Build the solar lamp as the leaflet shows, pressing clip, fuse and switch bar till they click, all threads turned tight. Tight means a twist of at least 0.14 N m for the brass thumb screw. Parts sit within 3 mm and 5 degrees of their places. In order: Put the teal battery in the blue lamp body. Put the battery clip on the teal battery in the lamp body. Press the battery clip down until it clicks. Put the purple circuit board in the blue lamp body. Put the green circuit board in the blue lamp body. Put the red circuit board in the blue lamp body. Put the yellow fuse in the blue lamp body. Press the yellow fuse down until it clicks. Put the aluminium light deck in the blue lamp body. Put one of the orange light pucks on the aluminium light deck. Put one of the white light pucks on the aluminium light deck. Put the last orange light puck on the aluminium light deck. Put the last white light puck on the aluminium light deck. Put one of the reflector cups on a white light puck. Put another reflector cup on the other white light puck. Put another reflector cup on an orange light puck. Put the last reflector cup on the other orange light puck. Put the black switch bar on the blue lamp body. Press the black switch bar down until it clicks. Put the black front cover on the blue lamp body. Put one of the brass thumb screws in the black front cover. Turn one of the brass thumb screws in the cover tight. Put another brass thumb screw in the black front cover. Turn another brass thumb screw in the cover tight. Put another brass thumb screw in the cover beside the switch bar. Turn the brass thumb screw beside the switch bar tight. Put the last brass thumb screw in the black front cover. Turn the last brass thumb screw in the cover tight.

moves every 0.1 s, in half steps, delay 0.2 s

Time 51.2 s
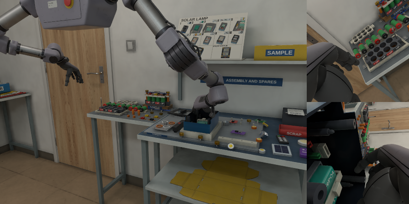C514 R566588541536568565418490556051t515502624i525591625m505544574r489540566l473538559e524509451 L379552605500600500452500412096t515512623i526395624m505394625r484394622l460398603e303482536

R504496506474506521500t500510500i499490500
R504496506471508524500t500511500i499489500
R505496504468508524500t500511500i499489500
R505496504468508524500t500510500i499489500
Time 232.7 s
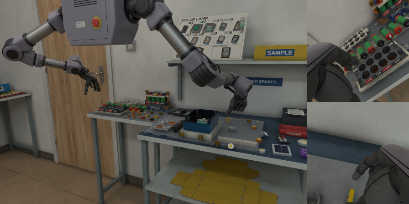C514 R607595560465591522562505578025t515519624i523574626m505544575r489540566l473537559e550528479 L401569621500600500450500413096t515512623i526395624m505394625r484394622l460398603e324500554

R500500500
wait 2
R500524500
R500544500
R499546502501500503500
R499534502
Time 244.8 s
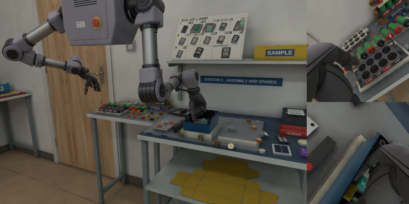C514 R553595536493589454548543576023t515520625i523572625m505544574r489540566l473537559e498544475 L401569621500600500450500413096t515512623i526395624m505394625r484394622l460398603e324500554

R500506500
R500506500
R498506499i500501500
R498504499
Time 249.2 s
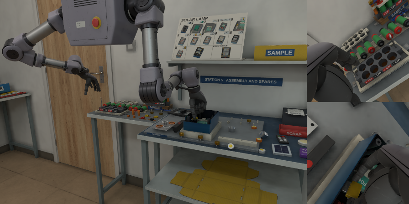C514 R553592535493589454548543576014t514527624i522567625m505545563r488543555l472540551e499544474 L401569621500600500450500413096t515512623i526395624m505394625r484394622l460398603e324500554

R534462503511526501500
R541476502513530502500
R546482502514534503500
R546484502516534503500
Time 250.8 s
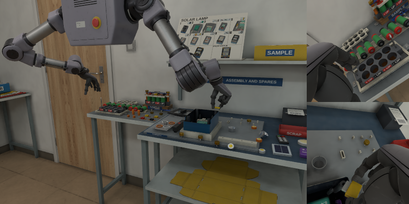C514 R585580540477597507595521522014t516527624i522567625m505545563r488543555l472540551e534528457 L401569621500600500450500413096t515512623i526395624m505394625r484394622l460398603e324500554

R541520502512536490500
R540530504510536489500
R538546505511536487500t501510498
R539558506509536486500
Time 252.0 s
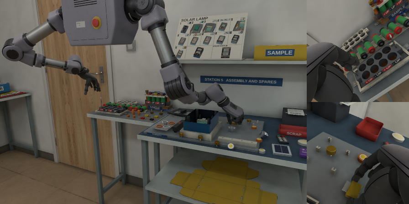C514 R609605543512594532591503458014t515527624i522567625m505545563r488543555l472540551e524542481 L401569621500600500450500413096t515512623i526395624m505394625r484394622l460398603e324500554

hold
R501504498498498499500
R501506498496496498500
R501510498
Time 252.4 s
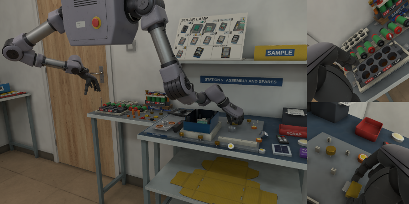C514 R609605543512594531591502458014t515527624i522567625m505545563r488543555l472540551e524542481 L401569621500600500450500413096t515512623i526395624m505394625r484394622l460398603e324500554

R500510500
R500512500
R500510500
R500500500
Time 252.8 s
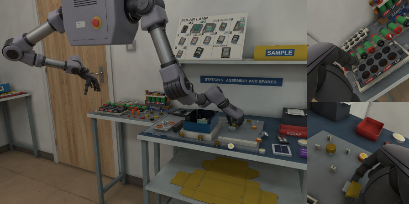C514 R609607543512595530591501459014t515527624i522567625m505545563r488543555l472540551e524542482 L401569621500600500450500413096t515512623i526395624m505394625r484394622l460398603e324500554

hold
hold
hold
hold
hold
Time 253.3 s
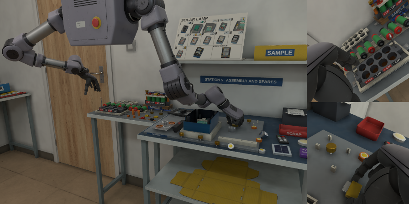C514 R609607543512595530591501459014t514527624i522567625m505545563r488543555l472540551e524542482 L401569621500600500450500413096t515512623i526395624m505394625r484394622l460398603e324500554

Rt502508498i499492498
R498500499t501503499i500496499
Rt500499500i500501500
hold
Ri500501500
Rt500499500i500501500
Rt500498500i500502500
Rt500495500i500504500
Ri500503500
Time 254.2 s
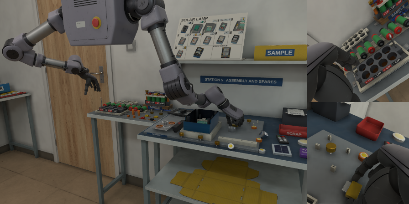C514 R609607543512595530591501459017t514525624i522569626m505545563r488543555l472540551e523542482 L401569621500600500450500413096t515512623i526395624m505394625r484394622l460398603e324500554

Rt500497500i500501500
Ri500499500
hold
Rt500501500
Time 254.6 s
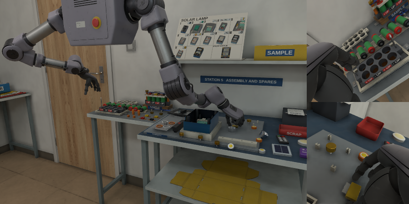C514 R609607543512595530591501459022t514521624i523571626m505545563r488543555l472540551e523542482 L401569621500600500450500413096t515512623i526395624m505394625r484394622l460398603e324500554

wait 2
R500472500
R500446500
R502454501t500499500m500499504r500499504l500499503
R500482500m500499506r500499505l500499504
Rt501499500i500501500r500499505l500499504
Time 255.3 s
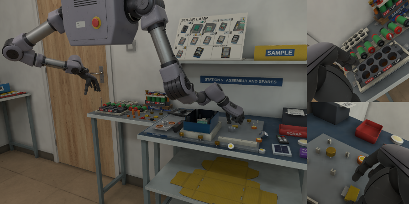C514 R609600542512595530591501459021t514522624i523571626m505545563r488543555l472540551e525541478 L401569621500600500450500413096t515512623i526395624m505394625r484394622l460398603e324500554

Rm500500506r500499506l500499505
Rm500500505
Rt500496501i500505501m500500504l500499503
Rt500487502i502515502l500499502
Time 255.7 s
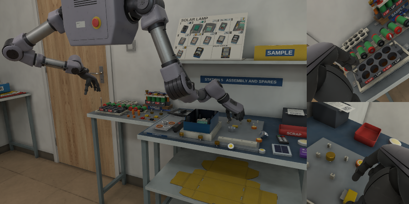C514 R608599543512595530591501459022t515521624i523572626m505544570r489541562l473538556e525541478 L401569621500600500450500413096t515512623i526395624m505394625r484394622l460398603e324500554

Rt500475501i503526501m500500502r500500501
Rt500472498i502527498r500499502
Rt500479497i502518497
hold
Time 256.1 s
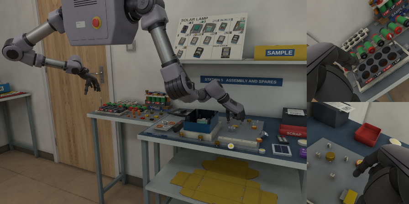C514 R608600543512595530591501459050t515503626i525593628m505544573r489541565l473537559e525541478 L401569621500600500450500413096t515512623i526395624m505394625r484394622l460398603e324500554

hold
hold
hold
hold
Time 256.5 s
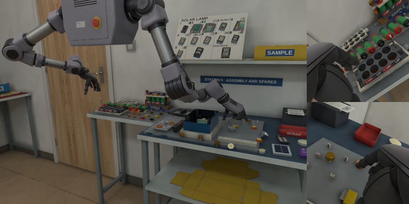C514 R608600543512595530591501459071t515488623i526604625m505544574r489540566l473537559e525541478 L401569621500600500450500413096t515512623i526395624m505394625r484394622l460398603e324500554

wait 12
R500484500t500507502i500498501
R500468500t500511502i499495501
R502458501t500513501i499491500
R501462498t500512498i499490500
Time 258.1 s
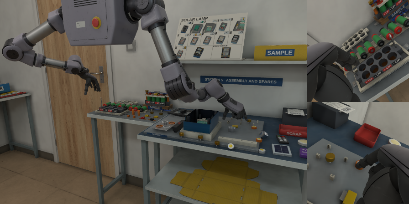C514 R608596543512594530591501459065t515493624i526601626m505544574r489540566l473537559e525540477 L401569621500600500450500413096t515512623i526395624m505394625r484394622l460398603e324500554

R500476500t500510494i499490498
Rt500510489i499490493
Rt500510487i499490489
Rt500510489i499490486
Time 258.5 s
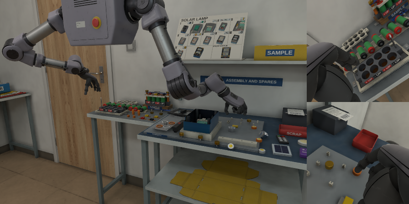C514 R609591543512595530591501459042t515508619i524587624m505544574r489540566l473537559e527539475 L401569621500600500450500413096t515512623i526395624m505394625r484394622l460398603e324500554

Ri499491490
Ri500496495
Rt500503499i499496498
Ri500499500 B500499500
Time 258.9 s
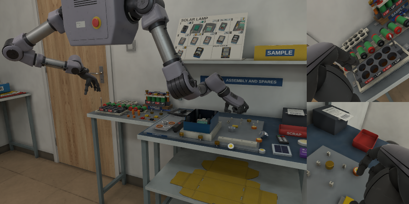C514 R609591543512595530591501459027t515518608i524576610m505544574r489540566l473537559e527539475 L401569621500600500450500413096t515512623i526395624m505394625r484394622l460398603e324500554

Rt501505499i500496499m500500499r500500499l500500499 B499493500
Rt500501500i500499500m500500501r500501500l500500501 B496480500
Rt500501500i500498500m500499500 B493465500
Rt500503500i500497499m500500498r500500498l500500499 B491452499
Rt500499500i500499500m500500499r500499500l500501500 B490443499
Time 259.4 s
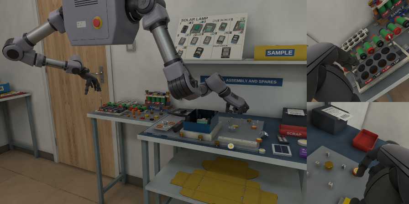C514 R611592540512595530591501459022t516521608i523573609m505544574r489540566l473537559e532539471 L404569619500600500450500413096t515512623i526395624m505394625r484394622l460398603e330499549

Rm500500501 B489438499
Ri500502501r500500501l500500501 B489437500
Rm500500501 B489441499
B491449499
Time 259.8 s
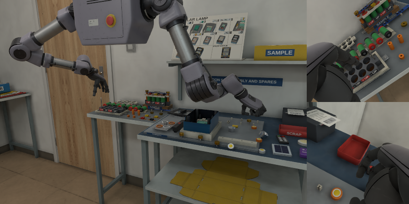C514 R631591524512595530591501459021t515521608i523572609m505543574r489539566l473538559e551539454 L423569603500600500450500413096t515512623i526395624m505394625r484394622l460398603e349499533

B493459499
B495473500
B497488500
hold
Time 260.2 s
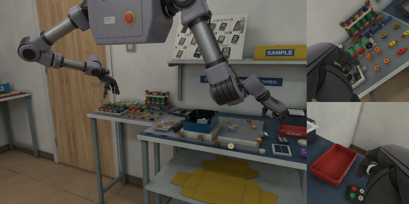C514 R647591510513595530591501459023t515520608i523573610m505543574r489540566l473538560e565539443 L440569589500600500450500413096t515512623i526395624m505394625r484394622l460398603e363500522

hold
hold
hold
hold
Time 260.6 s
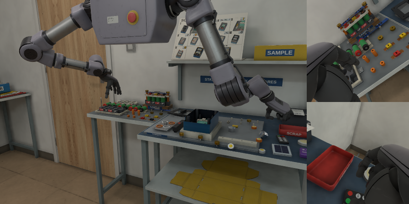C514 R647591510512595530591501459023t515520608i523573610m505543574r489540566l473538560e565539442 L440569589500600500450500413096t515512623i526395624m505394625r484394622l460398603e363500522

hold
R494500508493486501500
R489498514487470500500
R485498517484462501500
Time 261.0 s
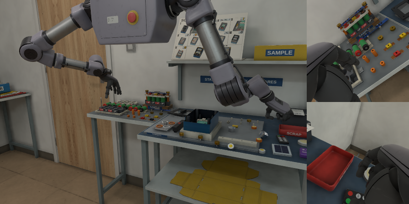C514 R647591509512595530591501460023t515520608i523573610m505543574r489540566l473538560e565539442 L440569589500600500450500413096t515512623i526395624m505394625r484394622l460398603e363500522

R485498517484462501500
R485498517484464501500
R484496519485464499500
R484498519485462499500
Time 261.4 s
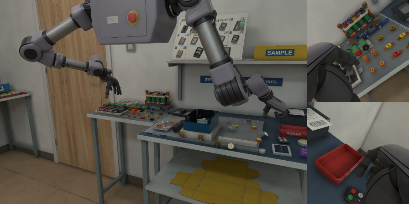C514 R644591512505598521599498484023t515520608i523573610m505543574r489540566l473538560e565540443 L440569589500600500450500413096t515512623i526395624m505394625r484394622l460398603e363500521

R484498519484462497500
R484498519485464495500
R482498518485464495500
R482500518485462495500
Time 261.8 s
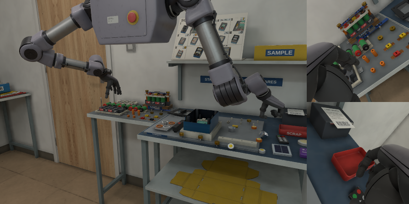C514 R641591516503599510599496511023t515520608i523573610m505543574r489540566l473538560e563540444 L440569589500600500450500413096t515512623i526395624m505394625r484394622l460398603e363500521

R482500518486464493500
R482498518486464493500
R480498517486464493500
R482498518488462492500
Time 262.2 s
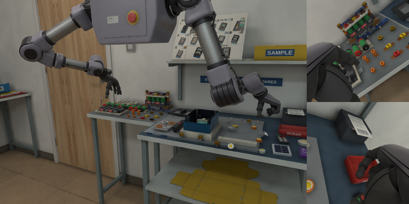C514 R637590519506600501593494537023t515520608i523573610m505543574r489540566l473538560e561541445 L440569589500600500450500413096t515512623i526395624m505394625r484394622l460398603e363500521

R481500515489464490500
R481500515490462488500
R480500517490464488500
R480498517491462487500
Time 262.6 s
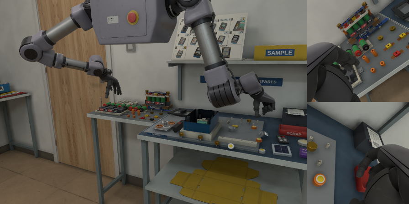C514 R633590522513599494580493560023t515520608i523573610m505543574r489540566l473538560e558542445 L440569589500600500450500413096t515512623i526395624m505394625r484394622l460398603e363500521

R481498515491464487500
R481500515491464487500
R481500515492462485500
R480500515494462486500
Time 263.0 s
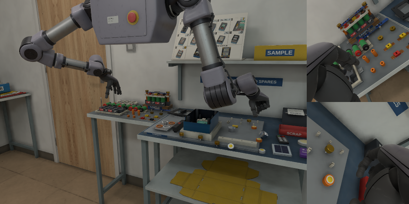C514 R630590526524597492560491579023t515520608i523573610m505543574r489540566l473538560e555543445 L440569589500600500450500413096t515512623i526395624m505394625r484394622l460398603e363500522

R480500513496462485500
R482500514496464485500
R481500515496464485500
R480500515499464484500
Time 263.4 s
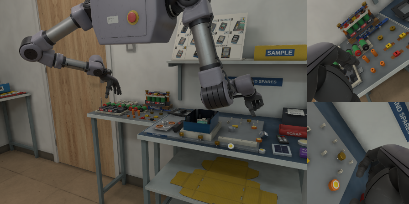C514 R626590529536593496536490593023t515520608i523573610m505543574r489540566l473538560e553543443 L440569589500600500450500413096t515512623i526395624m505394625r484394622l460398603e363500522

R480500513499464484500
R481500511501462485500
R482500514501462485500
R483500512503464486500
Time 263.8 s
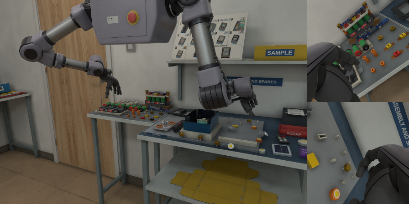C514 R623589532547588505509489599023t515520608i523573610m505543574r489540566l473538560e551543441 L440569589500600500450500413096t515512623i526395624m505394625r484394622l460398603e363500522

R483500512503464484500
R483500512505462485500
R483500512505462485500
R483500512507462486500
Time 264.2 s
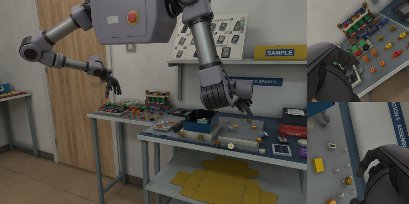C514 R619589535553582520482487598023t515520608i523573610m505543574r489540566l473538560e553541437 L440569589500600500450500413096t515512623i526395624m505394625r484394622l460398603e363500522

R483500512507462486500
R486500511509464486500
R486500511510464489500
R486502511510462489500
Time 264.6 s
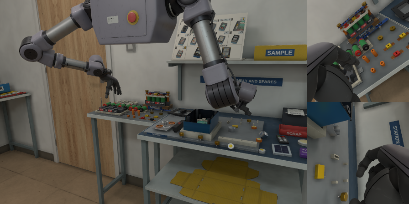C514 R616589538554575539456486589023t515520608i523573610m505543574r489540566l473538560e558539434 L440569589500600500450500413096t515512623i526395624m505394625r484394622l460398603e363500522

R486502511510462489500
R487502514511462487500
R487504514512462490500
R488518512511464492500
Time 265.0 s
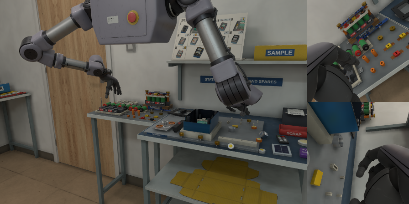C514 R612589541548567557433485573023t515520608i523573610m505543574r489540566l473538560e566535432 L440569589500600500450500413096t515512623i526395624m505394625r484394622l460398603e363500522

R489534508511468492500
R492552507507480495500
R496556505
R497540501500498500500
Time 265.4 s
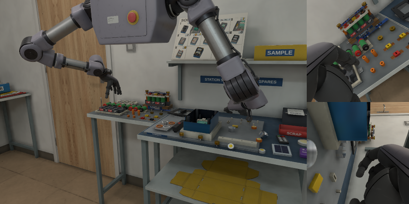C514 R610593544537559572417486555023t515520608i523573610m505543574r489540566l473538560e571535437 L440569589500600500450500413096t515512623i526395624m505394625r484394622l460398603e363500521

hold
hold
hold
hold
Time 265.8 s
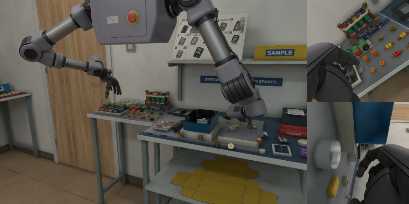C514 R609600544536559573417486553023t515520608i523573610m505543574r489540566l473538560e570537440 L440569589500600500450500413096t515512623i526395624m505394625r484394622l460398603e363500521

R500504500
R502510501500498500500
R502512501
R500512500
